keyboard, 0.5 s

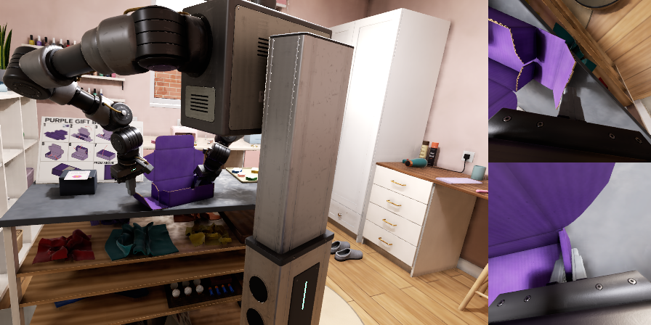R -163 409 1233, -40 82 41, 70 -1 71, 9. L -369 369 978, -5 94 33, -61 23 -76, 0. Base. Camera 1238, 2 23 97, 100 -9 0

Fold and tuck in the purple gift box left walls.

R> x1 L> f1 w1
